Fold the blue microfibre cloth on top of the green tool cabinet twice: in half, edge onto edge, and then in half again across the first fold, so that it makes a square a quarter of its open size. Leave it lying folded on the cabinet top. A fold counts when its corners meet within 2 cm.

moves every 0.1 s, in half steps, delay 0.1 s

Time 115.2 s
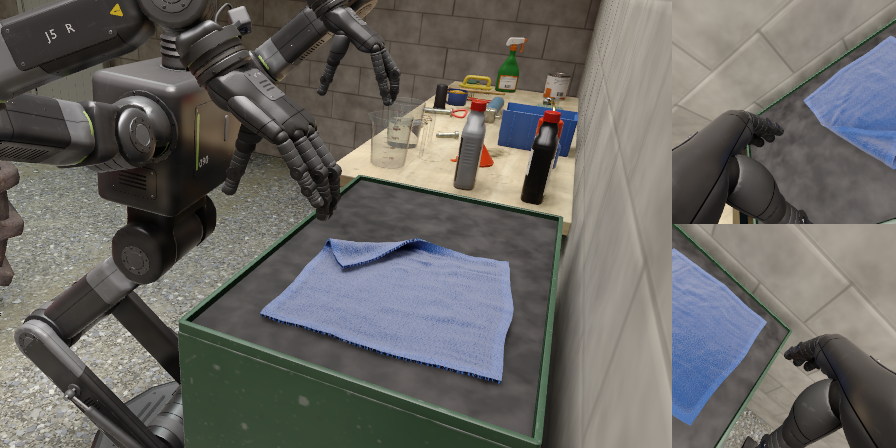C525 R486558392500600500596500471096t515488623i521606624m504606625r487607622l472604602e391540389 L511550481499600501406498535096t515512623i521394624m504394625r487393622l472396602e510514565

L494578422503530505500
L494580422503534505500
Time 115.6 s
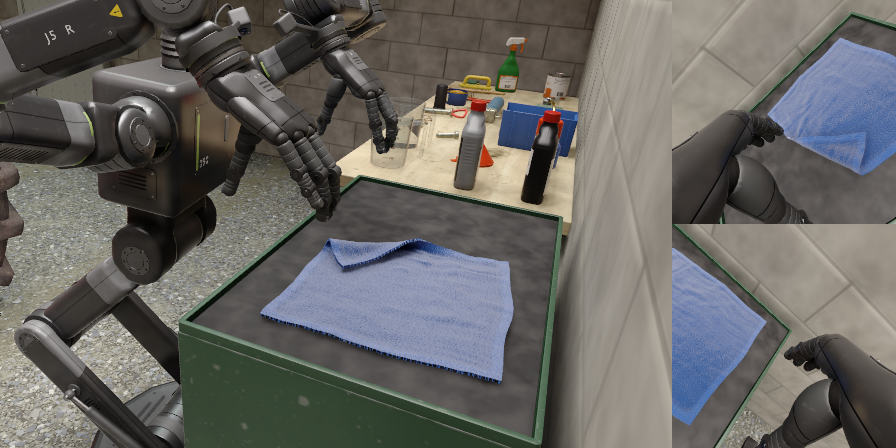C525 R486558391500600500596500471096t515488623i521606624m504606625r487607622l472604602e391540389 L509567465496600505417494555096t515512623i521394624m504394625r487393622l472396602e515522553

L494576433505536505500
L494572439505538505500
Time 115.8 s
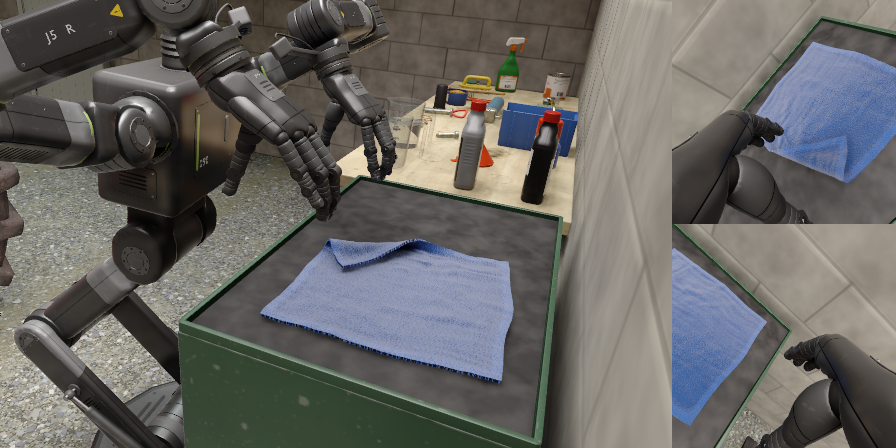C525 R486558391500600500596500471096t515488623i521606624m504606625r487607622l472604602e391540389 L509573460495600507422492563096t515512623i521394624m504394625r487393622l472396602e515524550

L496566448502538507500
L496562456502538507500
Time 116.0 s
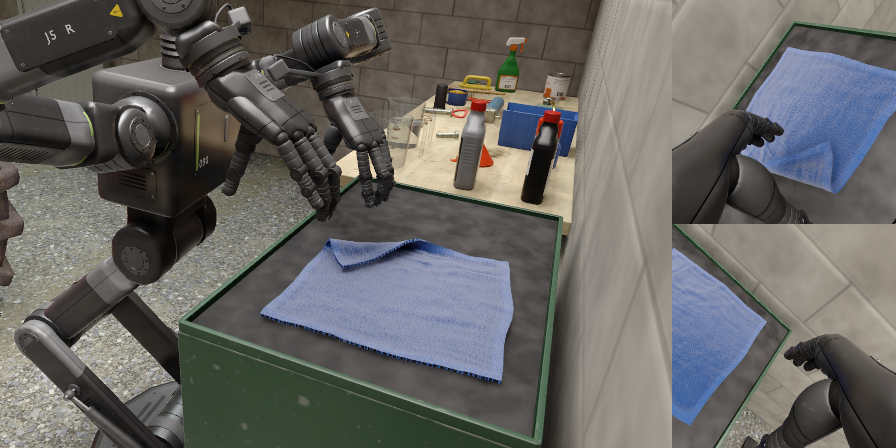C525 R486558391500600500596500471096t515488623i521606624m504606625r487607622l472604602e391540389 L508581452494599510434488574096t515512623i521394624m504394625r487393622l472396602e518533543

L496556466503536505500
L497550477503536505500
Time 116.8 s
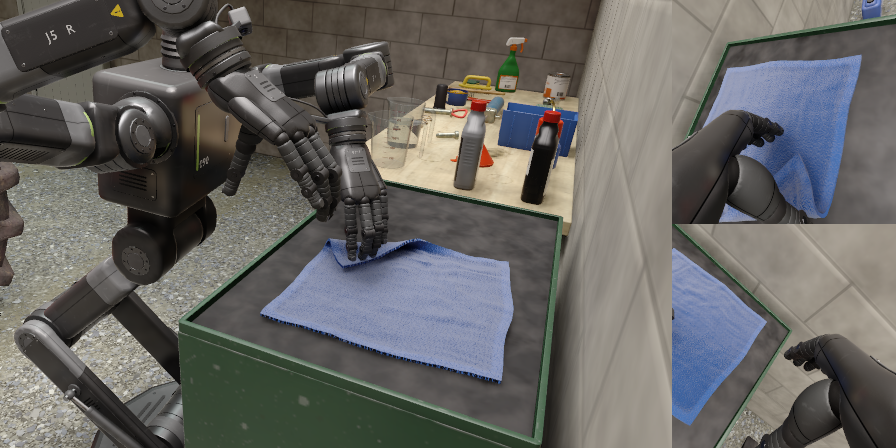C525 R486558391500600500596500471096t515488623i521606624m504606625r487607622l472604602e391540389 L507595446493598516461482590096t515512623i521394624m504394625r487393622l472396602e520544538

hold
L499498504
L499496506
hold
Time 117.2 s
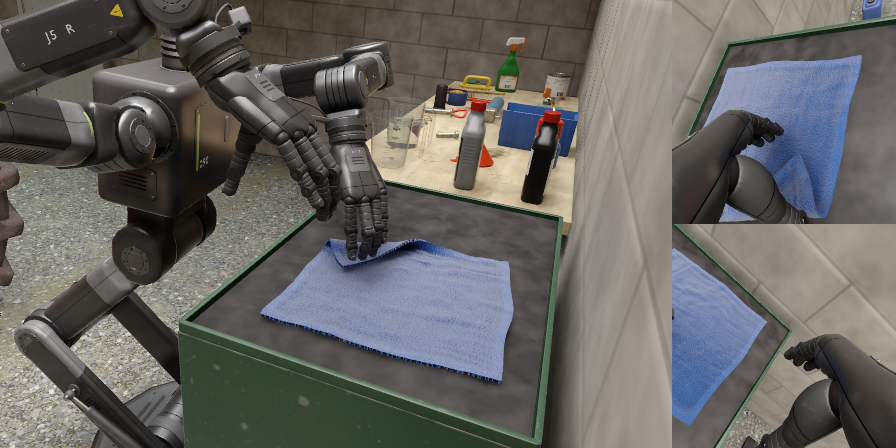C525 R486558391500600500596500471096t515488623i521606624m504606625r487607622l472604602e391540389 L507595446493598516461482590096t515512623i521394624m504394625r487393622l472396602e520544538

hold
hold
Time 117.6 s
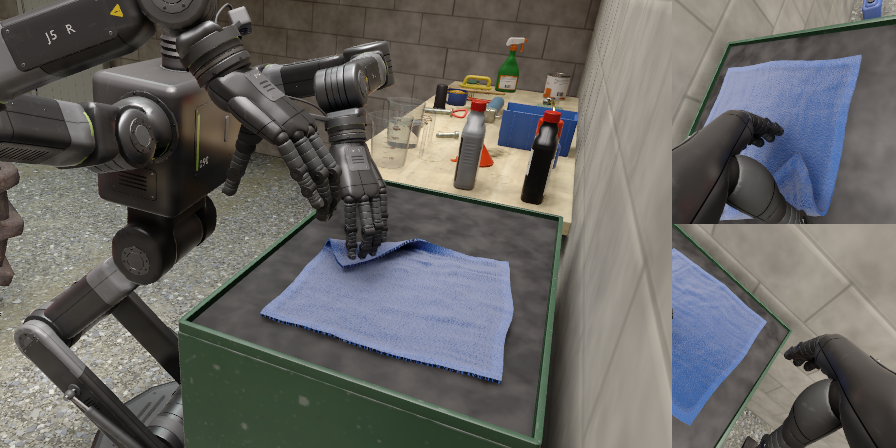C525 R486558391500600500596500471096t515488623i521606624m504606625r487607622l472604602e391540389 L507595447493598516461482590096t515512623i521394624m504394625r487393622l472396602e521544539

L499538514
L500534518
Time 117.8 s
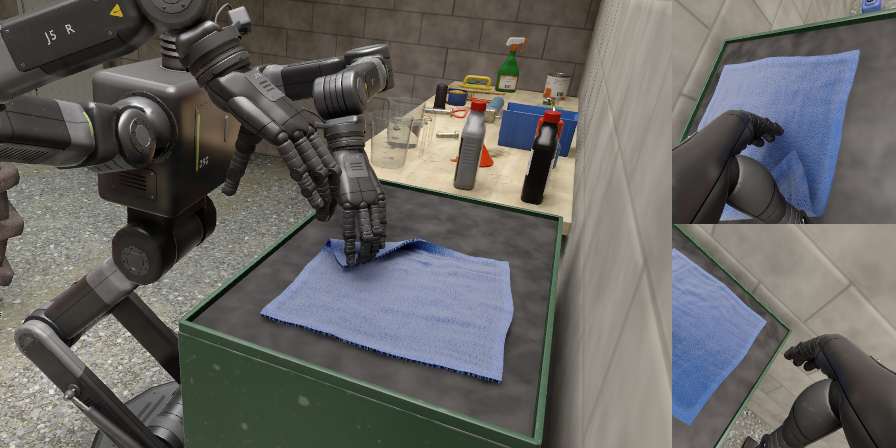C525 R486558391500600500596500471096t515488623i521606624m504606625r487607622l472604602e391540389 L507599448493598516461482590096t515512623i521394624m504394625r487393622l472396602e522546539

L497524520
L498514518
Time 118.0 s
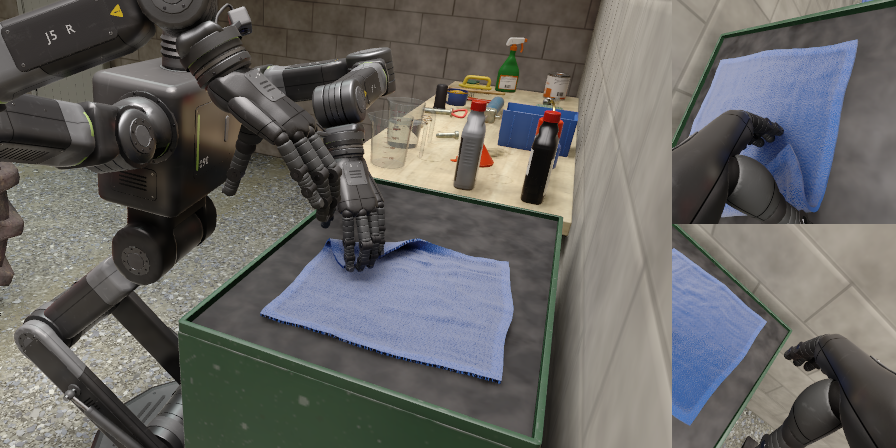C525 R486558391500600500596500471096t515488623i521606624m504606625r487607622l472604602e391540389 L507602449493598516461482590096t515512623i521394624m504394625r487393622l472396602e522547540

L499504512
hold
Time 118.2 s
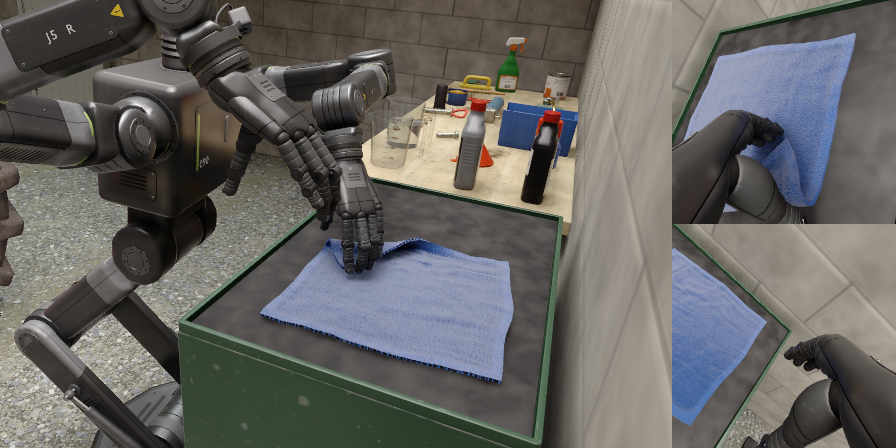C525 R486558391500600500596500471096t515488623i521606624m504606625r487607622l472604602e391540389 L507603451493598516461483590096t515512623i521394624m504394625r487393622l472396602e523548542

hold
L499500504
L499498512
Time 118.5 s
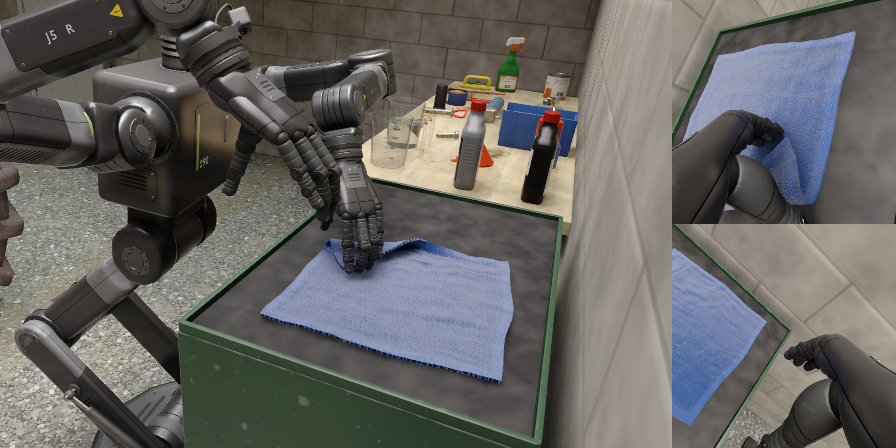C525 R486558391500600500596500471096t515488623i521606624m504606625r487607622l472604602e391540389 L507603451493598516461482590096t515512623i521394624m504394625r487393622l472396602e523548542

L499498520
L497496528
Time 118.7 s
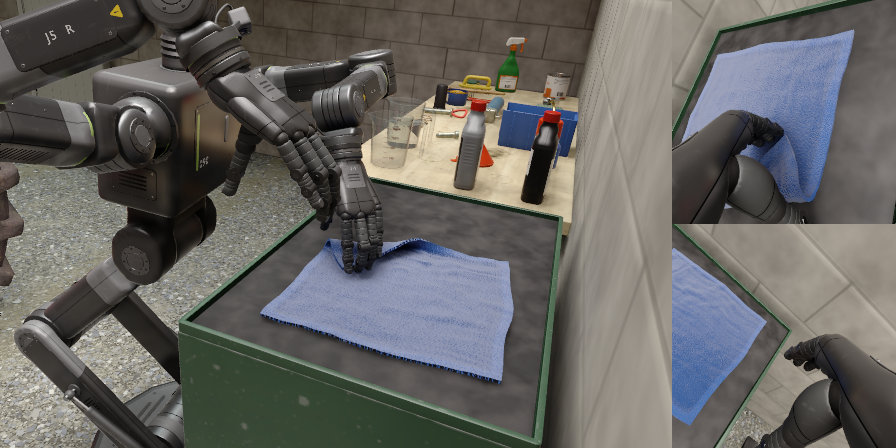C525 R486558391500600500596500471096t515488623i521606624m504606625r487607622l472604602e391540389 L507603452493598516461482590096t515512623i521394624m504394625r487393622l472396602e523548542

L496498532
L498498534
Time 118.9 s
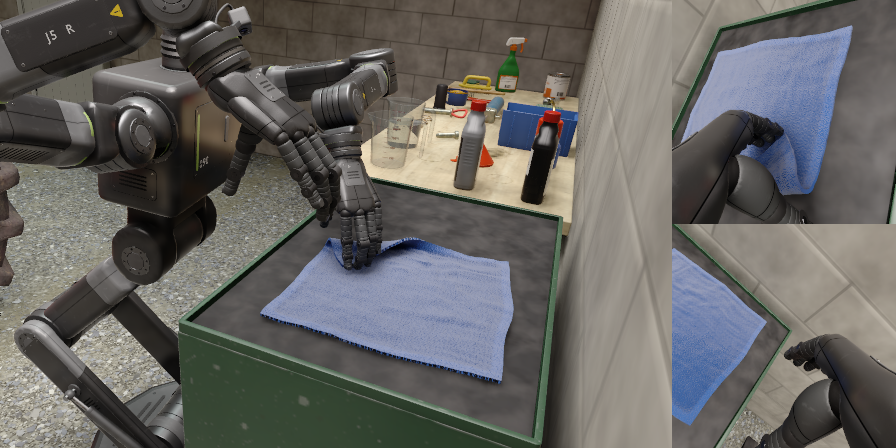C525 R486558391500600500596500471096t515488623i521606624m504606625r487607622l472604602e391540389 L507603454493598516461482590096t515512623i521394624m504394625r487393622l472396602e524548545

L499498539
L496496542e506488534
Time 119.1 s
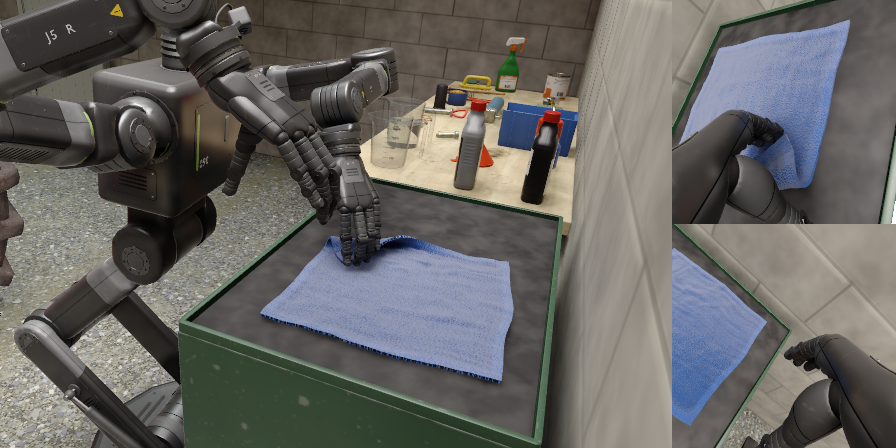C525 R486558391500600500596500471096t515488623i521606624m504606625r487607622l472604602e391540389 L506603458493598516461483590096t515512623i521394624m504394625r487393622l472396602e525548548

L495494546
L496494550
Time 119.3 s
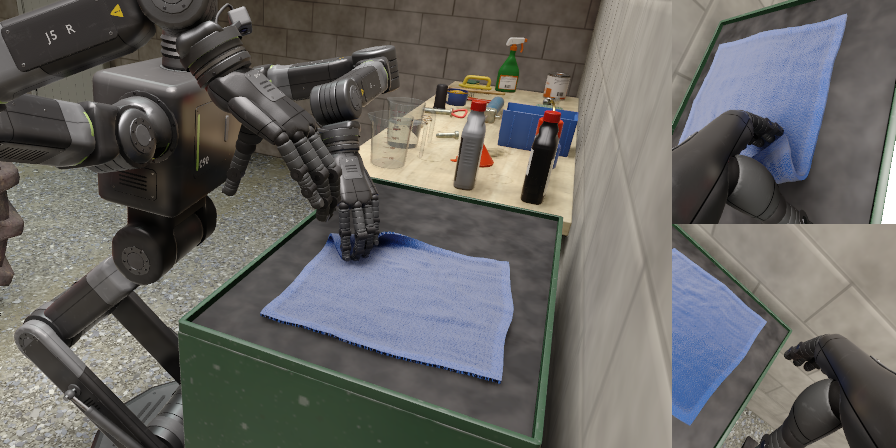C525 R486558391500600500596500471096t515488623i521606624m504606625r487607622l472604602e391540389 L506603463493598516461483590096t515512623i521394624m504394625r487393622l472396602e526546553

L495494554
L497492557
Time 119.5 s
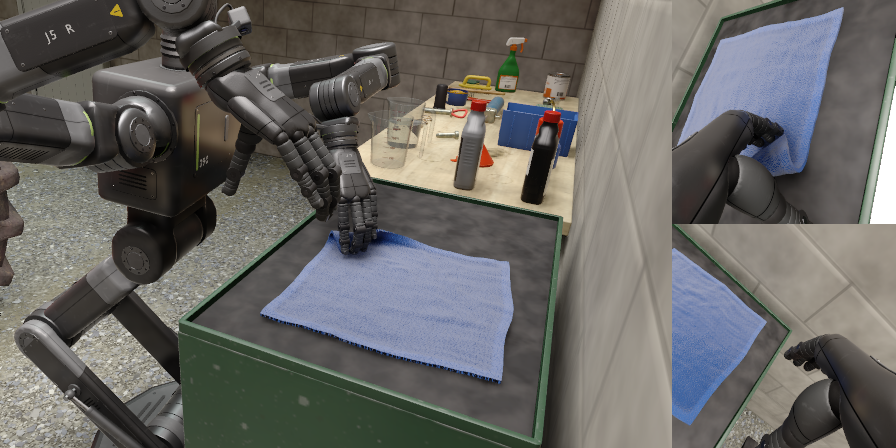C525 R486558391500600500596500471096t515488623i521606624m504606625r487607622l472604602e391540389 L506602467493598516461483590096t515512623i521394624m504394625r487393622l472396602e526546556

L496490559
L496490561
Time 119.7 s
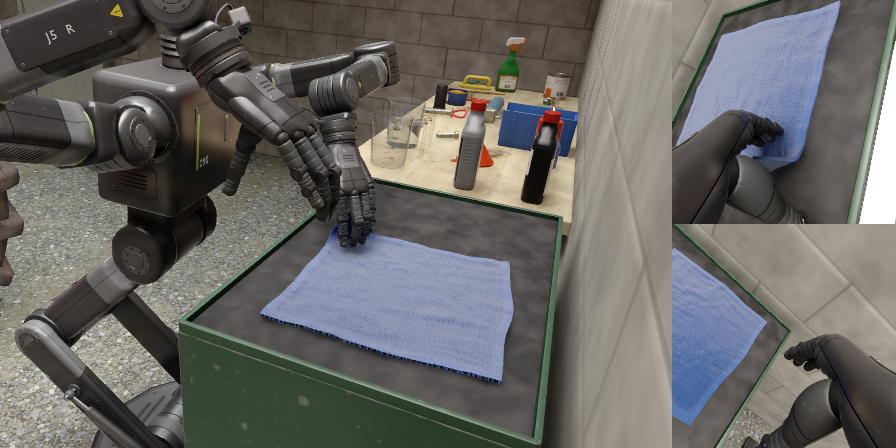C525 R486558391500600500596500471096t515488623i521606624m504606625r487607622l472604602e391540389 L505602472493598516461483590096t515512623i521394624m504394625r487393622l472396602e527546561

L496488561
L496486559
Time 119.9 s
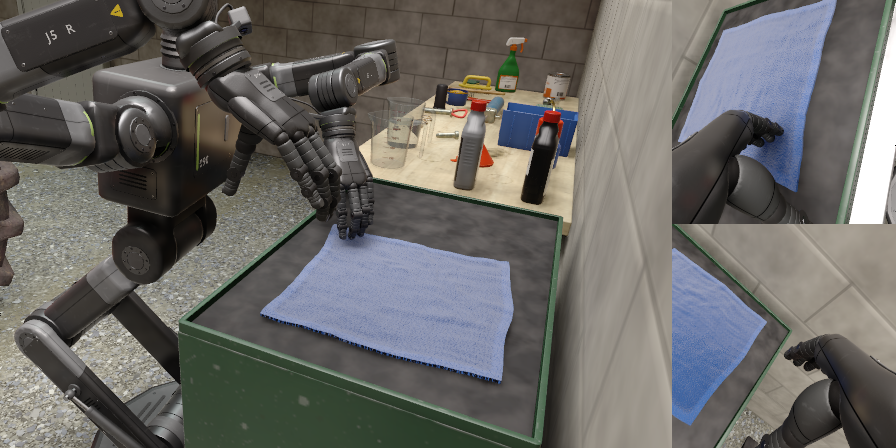C525 R486558391500600500596500471096t515488623i521606624m504606625r487607622l472604602e391540389 L505601478493598516461483590096t515512623i521394624m504394625r487393622l472396602e527546566

L495484554e495488548
L495482548
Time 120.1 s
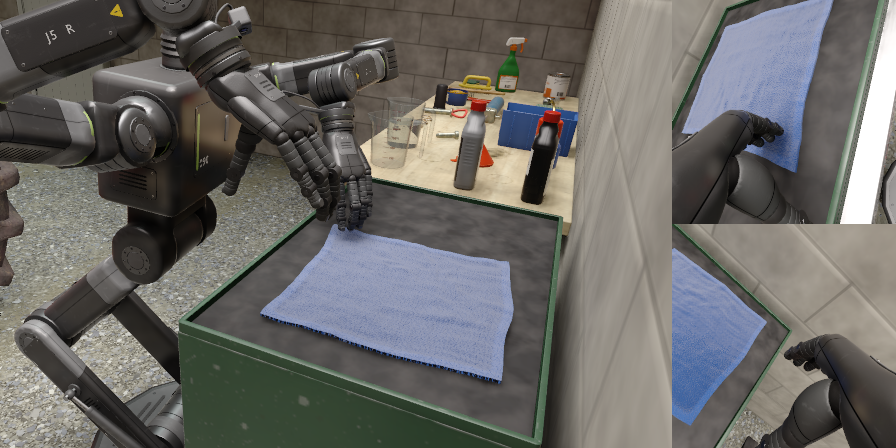C525 R486558391500600500596500471096t515488623i521606624m504606625r487607622l472604602e391540389 L504599485493599516461483590096t515512623i521394624m504394625r487393622l472396602e527545574

L496480542
L497478536
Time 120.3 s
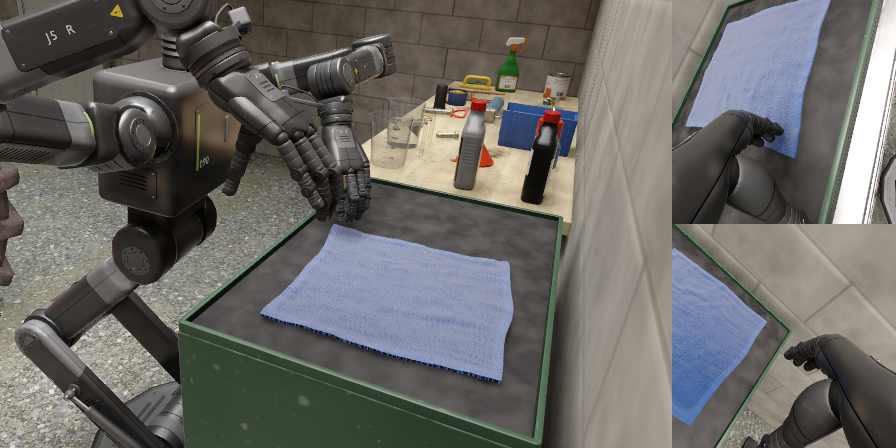C525 R486558391500600500596500471096t515488623i521606624m504606625r487607622l472604602e391540389 L504597489493598516461483590096t515512623i521394624m504394625r487393622l472396602e526544579

L498480533
L499486520
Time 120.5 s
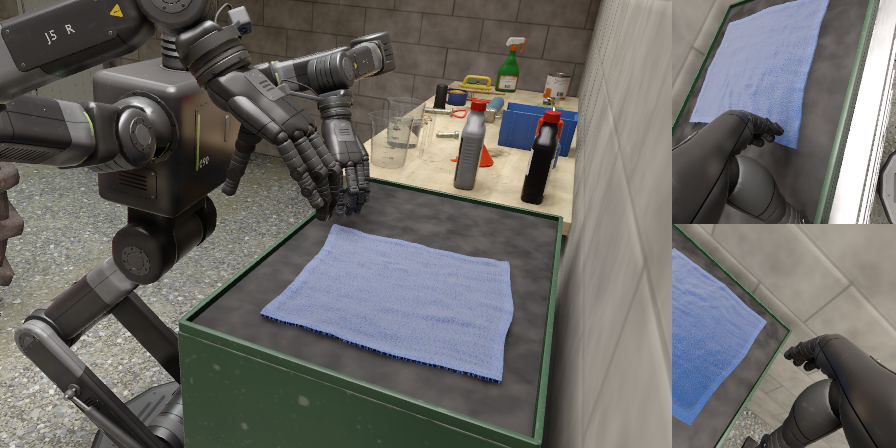C525 R486558391500600500596500471096t515488623i521606624m504606625r487607622l472604602e391540389 L504596492493598516461483590096t515512623i521394624m504394625r487393622l472396602e526543580

hold
L500498502
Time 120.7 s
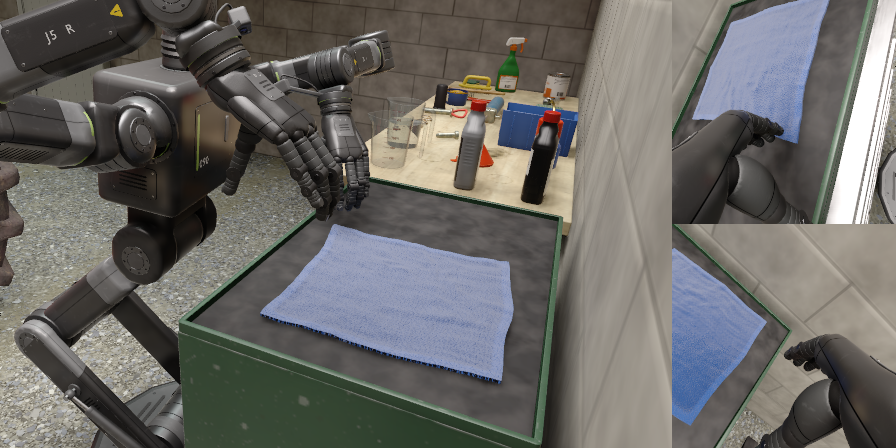C525 R486558392500600500596500471096t515488623i521606624m504606625r487607622l472604602e391540389 L504595494493598516461483590096t515512623i521394624m504394625r487393622l472396602e525543583

hold
hold
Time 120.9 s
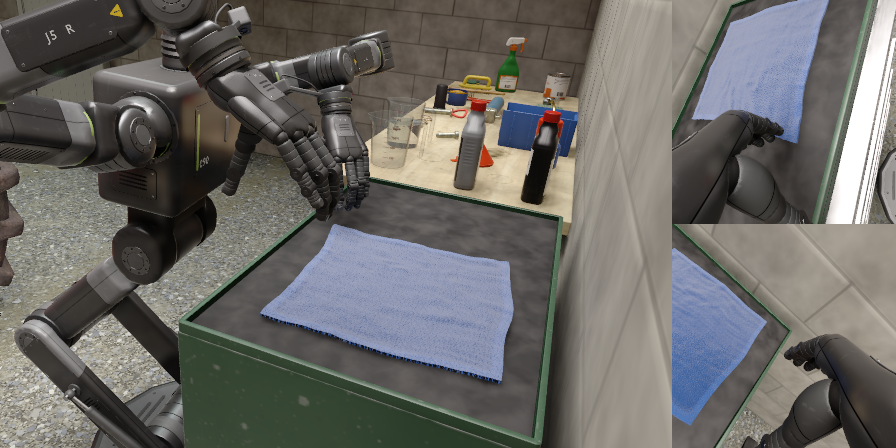C525 R486558391500600500596500471096t515488623i521606624m504606625r487607622l472604602e391540389 L504595493493598516461482590096t515512623i521394624m504394625r487393622l472396602e525543583

R525508500t500505501i500495501m500494500r500495500l500496502 L526496488499494498500t500495501i500505501m500506500r500506500l500504502
R552518498t500511501i500489501m500489500r500489500l500492504 L552492473499486498500t500489501i500511501m500511500r500511500l500508504
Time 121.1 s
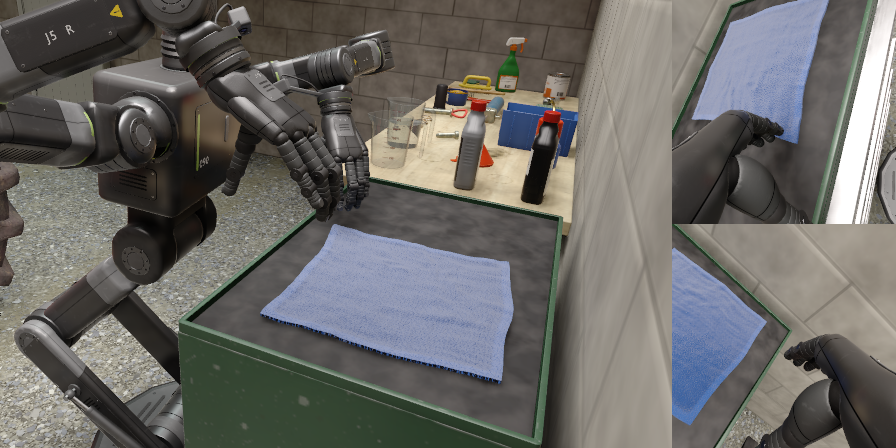C525 R487559391500600500596500471096t515489623i521604625m504605625r487605622l472603603e392539389 L505594493493599516460483590096t515511623i521396625m504395625r488395622l472397603e525543582

R575530495500502502500t500511501i500488501m500488500r500488500l500493504 L576490459497480497500t500488501i500512501m500512500r500512500l500507504
R588534494t500512500i500489500m500488500r500488500l500495502 L587490453497478497500t500487500i500512500m500512500r500512500l500505502e503496464
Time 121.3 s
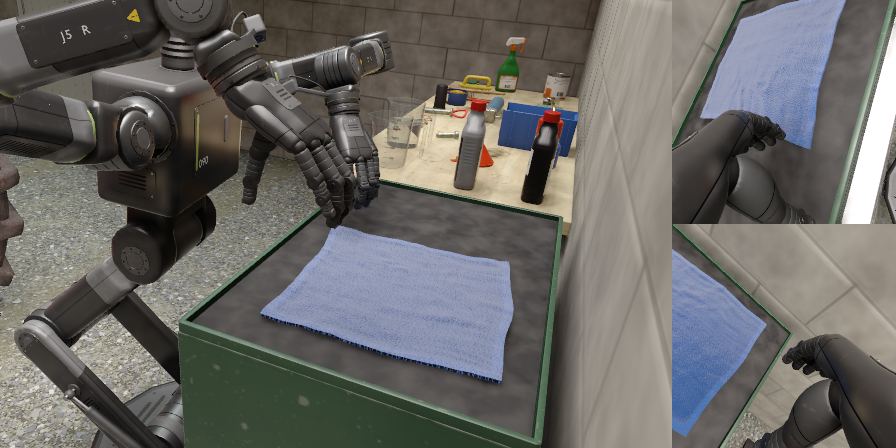C525 R492561391500600500596500471086t515496624i521596626m504598625r488598622l472598605e393537390 L510594490493599515455483588086t515504624i521404626m504402625r488402622l472402605e526543581

R592538493t500512500i500489500m500488500r500488500l501494503 L593492448495476497500t500488500i500511500m500512500r500512500l501506503e503496462
R594538494t500512500i500489500m500488500r500488500l501492503 L595490447495474497500t500488500i500511500m500512500r500512500l501508503
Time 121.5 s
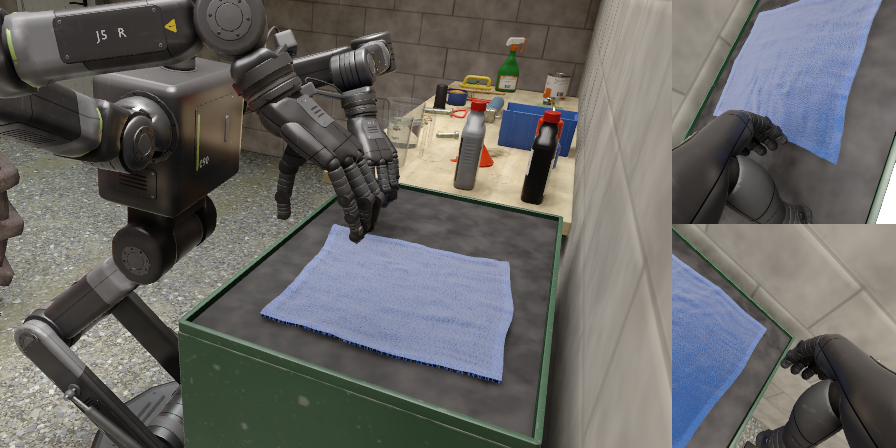C525 R503566390498600500596502470068t515505624i521588626m504588625r488589622l472594607e403528392 L521593483493599513447485583067t515494624i521413626m504412625r488412622l472406607e526543576

R592540493500502500500t500512500i500489500m500488500r500488500l500488502 L593492448495474495500t500488500i500511500m500512500r500512500l500512502
R592542493t500511500i500489500m500488500r500488500l500486501 L593492448495474495500t500489500i500512500m500512500r500512500l500514501
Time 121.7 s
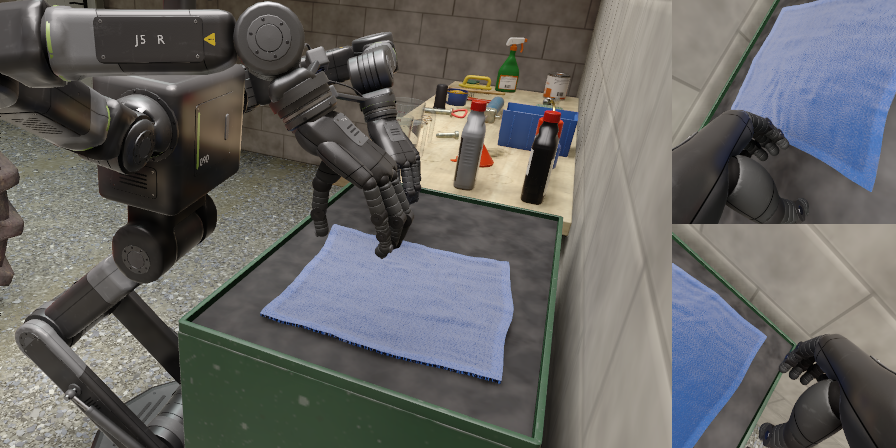C525 R512570389498600500595502470053t515513624i521580626m504580625r488581622l473587609e412523393 L531592477493599511439487578052t515487625i521420626m504420625r488419622l473413609e527543571

R592540493t500510500i500489500m500489500r500489500l500489500 L593494448495474495500t500491500i500511500m500511500r500511500l500511500
R592542493500502498500t500508500i500494500m500495500r500495500l500490500 L595494447495474495500t500493500i500506500m500505500r500505500l500510500e497504436
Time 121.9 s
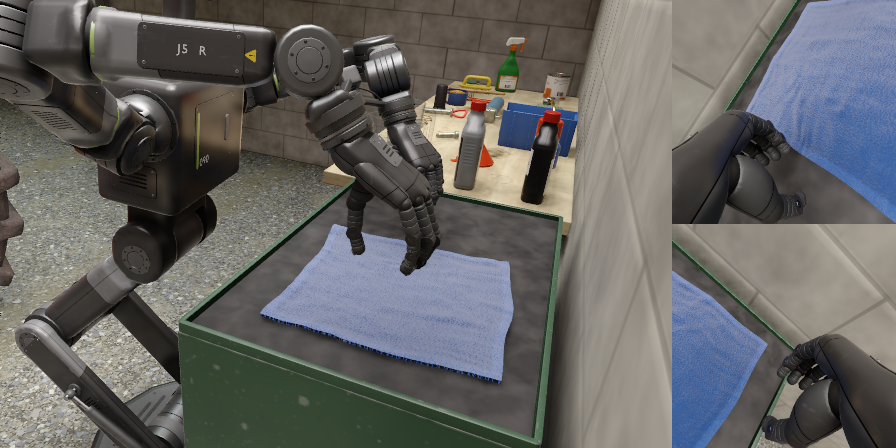C525 R522574388497600500595503470038t515519624i521573626m504573625r488573622l473578609e421522394 L540591472493599509432489573038t515480625i521428626m504427625r488427622l473422609e527544565

R588544494t500502500i500496500m500497500r500497500l500496500 L591496448497474495500t500498500i500503500m500503500r500503500l500504500e492500430
R586544494500502500500m500499500l500497500 L591496448495474495500l500503500
